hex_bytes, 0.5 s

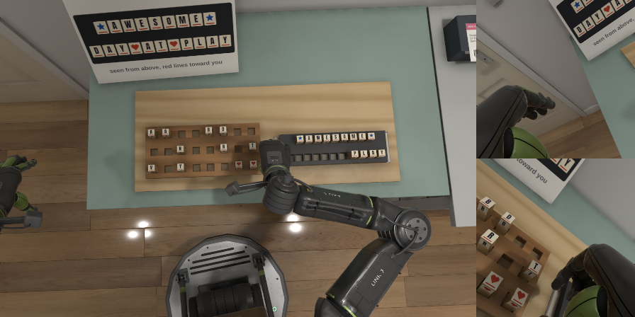R 67 969 145, 0 100 -1, -4 1 100, 20, tips 15 22 124, 15 71 126, 7 43 74, -10 40 66, -21 39 60. L -460 817 60, 0 100 0, 20 0 -98, 96, tips 15 12 123, 21 -106 124, 4 -106 125, -13 -107 122, -28 -104 102. Base. Camera 1060, -1 99 15, 100 1 0

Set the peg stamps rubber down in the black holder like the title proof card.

97C7D58B3800800800CAF8008008008008008008008008008008008008008008007F97FE803800800800000800800800800800800800800800800800800800800800800800800
